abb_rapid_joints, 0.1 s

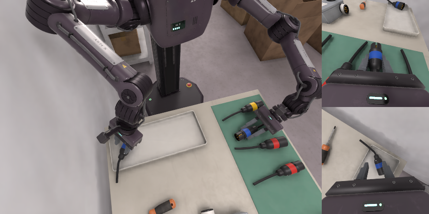R joints -39 137 26 105 -72 9 17, 487 -413 134, 8 -38 -92, -88 -46 11, 40. L joints 61 34 -63 59 -66 28 -159, 599 83 26, 3 -83 -55, -100 -3 0, 35. Torso joints 651. Camera 728 -309 757, -47 12 -87, 37 93 -7
T_ROB_R: MoveAbsJ [-38.9,137.3,25.8,104.6,-71.7,8.7,16.5], vmax, fine, tool0;
T_ROB_R: g_MoveTo 40.1;
T_ROB_L: MoveAbsJ [61.4,33.6,-63.0,58.9,-66.1,28.1,-158.9], vmax, fine, tool0;
T_ROB_L: g_MoveTo 34.9;
Set_torso [651.3];

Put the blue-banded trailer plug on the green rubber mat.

T_ROB_R: MoveAbsJ [-38.8,137.2,25.8,104.7,-71.7,8.6,16.5], vmax, fine, tool0;
T_ROB_L: MoveAbsJ [61.5,33.5,-63.0,58.8,-66.2,28.1,-158.9], vmax, fine, tool0;
T_ROB_L: g_MoveTo 53.9;
